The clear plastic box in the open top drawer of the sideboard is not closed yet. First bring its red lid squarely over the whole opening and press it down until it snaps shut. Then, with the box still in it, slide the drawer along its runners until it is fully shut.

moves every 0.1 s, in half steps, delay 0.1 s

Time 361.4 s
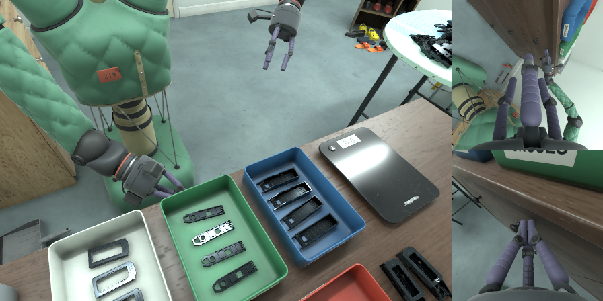C551 R491633321587540472484471406002e399532359 L542599412476562425542437435050e513490483

R433482578500500500540
R423478584500500500540
R419476581500500500540
R424476575500500500540e452464508
R432478566501498498540
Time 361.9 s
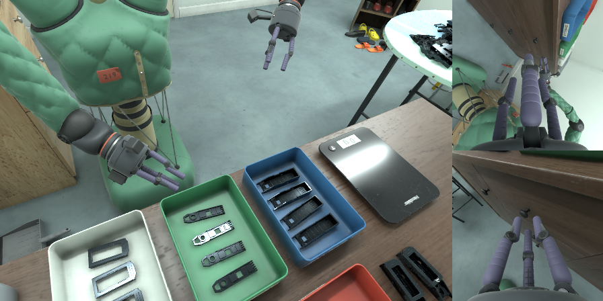C551 R478630335587541472483470406043e390524362 L542599412476562425542437435050e513490483

R447482554501498498527
R458486540
R474490526
hold
R494496506
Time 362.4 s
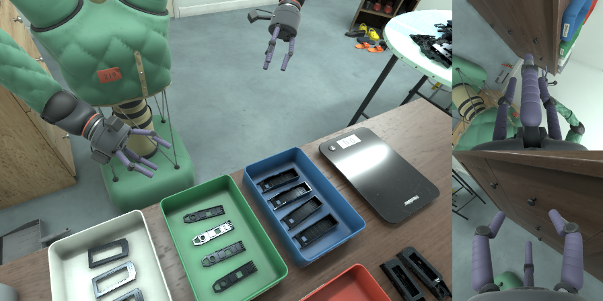C551 R469627343587541472484470406080e385521363 L542599412476562425542437435050e513490483

hold
hold
hold
hold
hold
